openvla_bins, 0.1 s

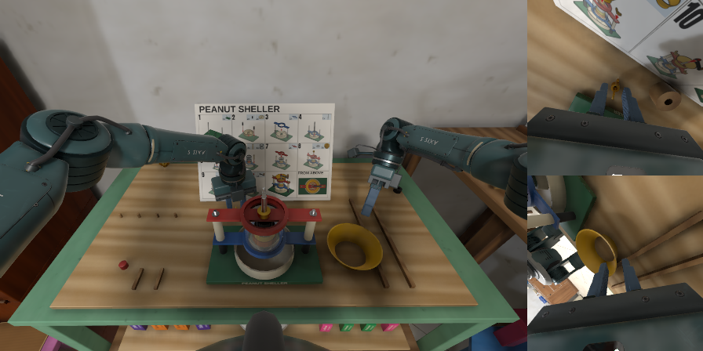R 270 90 596, -28 94 18, 43 -4 90, 25. L -79 99 671, 0 77 64, 94 -22 26, 26. Base. Head 0 40. Camera 550, 0 -77 -64

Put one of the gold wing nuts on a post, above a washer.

128 128 128 128 128 128 59 128 131 130 128 128 128 61 128 128 128 128 128
